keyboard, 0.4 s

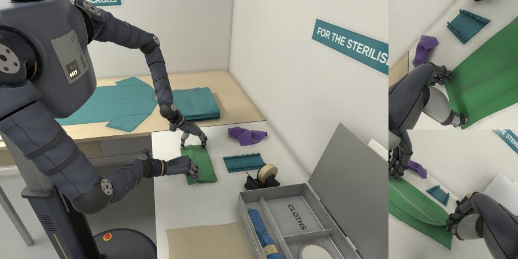R -14 723 762, 54 82 17, 78 -57 25, 0, tips 14 39 125, 21 50 125, 4 49 126, -12 47 122, -27 48 109. L -14 745 964, 0 100 0, -100 0 -8, 78, tips 15 0 124, 21 -94 126, 4 -92 125, -13 -95 122, -28 -96 106. Base. Camera 1611, -1 56 83, 100 1 0

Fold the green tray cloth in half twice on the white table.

R> a7 f4 s2 L> middle 1 -1 1
